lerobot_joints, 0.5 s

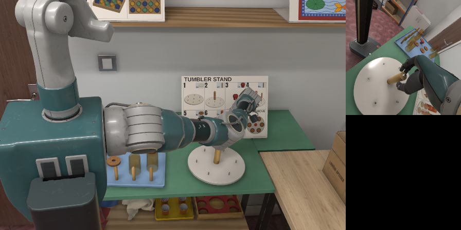R joints 40 54 -16 35 81 -106 -123, 441 -530 1026, -1 0 -100, -2 100 0, 33, tips 15 23 124, 24 70 126, 6 71 125, -10 41 66, -21 39 59. Torso joints 918. Base. Camera -535 -111 1867, 81 -18 -56, -19 -98 4
{"j1.pos": 40.2, "j2.pos": 53.7, "j3.pos": -16.1, "j4.pos": 34.8, "j5.pos": 80.6, "j6.pos": -105.5, "j7.pos": -123.5, "grip.pos": 34, "thumb_x.pos": 15.1, "thumb_y.pos": 22.6, "thumb_z.pos": 124.2, "index_x.pos": 23.9, "index_y.pos": 70.1, "index_z.pos": 125.7, "middle_x.pos": 5.9, "middle_y.pos": 71.0, "middle_z.pos": 125.0, "ring_x.pos": -9.7, "ring_y.pos": 40.6, "ring_z.pos": 66.2, "little_x.pos": -21.2, "little_y.pos": 39.0, "little_z.pos": 59.2, "t1.pos": 917.5, "forward.pos": 0.0, "left.pos": 0.0, "turn_left.pos": 0.0}

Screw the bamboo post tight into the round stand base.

{"j1.pos": 39.9, "j2.pos": 53.6, "j3.pos": -15.7, "j4.pos": 35.0, "j5.pos": 80.8, "j6.pos": -105.0, "j7.pos": -122.5, "grip.pos": 4, "thumb_x.pos": 16.1, "thumb_y.pos": 44.3, "thumb_z.pos": 119.0, "index_x.pos": 22.2, "index_y.pos": 56.2, "index_z.pos": 122.6, "middle_x.pos": 5.9, "middle_y.pos": 57.0, "middle_z.pos": 121.8, "ring_x.pos": -9.7, "ring_y.pos": 40.6, "ring_z.pos": 63.2, "little_x.pos": -21.2, "little_y.pos": 39.0, "little_z.pos": 57.2, "t1.pos": 917.5, "forward.pos": 0.0, "left.pos": 0.0, "turn_left.pos": 0.0}
